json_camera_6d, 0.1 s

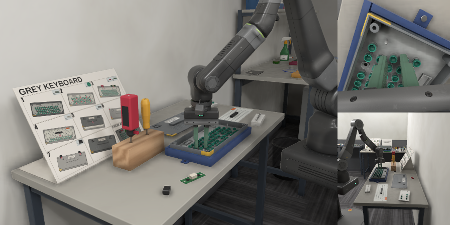R 108 105 1065, 2 96 28, -100 0 8, 20. Base. Camera 448, -2 -96 -28
{"arm": {"position": [0.108, 0.105, 1.065], "rotation": [-0.076, 0.285, -0.956, -0.997, -0.001, 0.078], "gripper": 0.020}, "base": [0.000, 0.000, 0.000]}

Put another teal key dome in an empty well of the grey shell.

{"arm": {"position": [0.108, 0.102, 1.064], "rotation": [-0.075, 0.283, -0.956, -0.997, -0.002, 0.078], "gripper": 0.020}, "base": [0.000, 0.000, 0.000]}
